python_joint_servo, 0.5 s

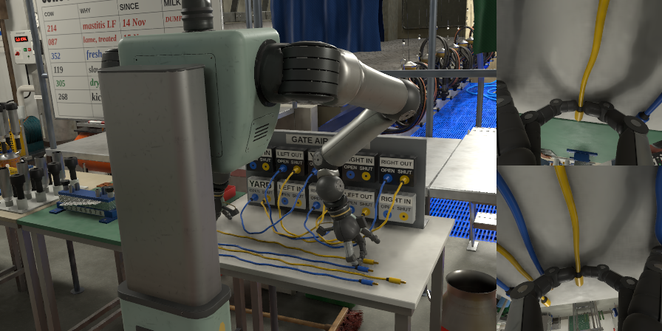R joints 76 19 -125 92 -71 -25 167, 441 -219 1, 8 -36 -93, 100 4 7, 6, tips 0 -14 127, 23 102 130, 0 10 130, -23 102 129. L joints 73 37 -118 89 -66 -30 145, 476 334 2, 9 35 -93, -100 4 -8, 6, tips 0 14 127, 23 -103 129, 0 -9 131, -23 -101 131. Torso joints 834. Base. Camera -842 -633 668, 83 49 -27, 50 -87 -6
right.servo_j([1.326, 0.331, -2.187, 1.603, -1.235, -0.431, 2.918])
right.gripper.move(0.006)
right.move_thumb(0.000, -0.014, 0.127)
right.move_index(0.023, 0.102, 0.130)
right.move_middle(0.000, 0.010, 0.130)
right.move_ring(-0.023, 0.102, 0.129)
left.servo_j([1.282, 0.645, -2.067, 1.561, -1.147, -0.516, 2.534])
left.gripper.move(0.006)
left.move_thumb(0.000, 0.014, 0.127)
left.move_index(0.023, -0.103, 0.129)
left.move_middle(0.000, -0.009, 0.131)
left.move_ring(-0.023, -0.101, 0.131)
torso.move(0.834)
base.move(0.000, 0.000, 0.000)

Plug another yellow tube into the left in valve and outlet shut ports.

right.servo_j([1.319, 0.327, -2.190, 1.587, -1.227, -0.433, 2.911])
right.gripper.move(0.000)
right.move_thumb(0.000, -0.006, 0.124)
right.move_index(0.023, 0.097, 0.134)
right.move_middle(0.000, -0.007, 0.121)
right.move_ring(-0.023, 0.096, 0.134)
left.servo_j([1.280, 0.643, -2.069, 1.555, -1.142, -0.518, 2.533])
left.gripper.move(0.000)
left.move_thumb(0.000, 0.005, 0.123)
left.move_index(0.023, -0.097, 0.134)
left.move_middle(0.000, 0.008, 0.120)
left.move_ring(-0.023, -0.097, 0.134)
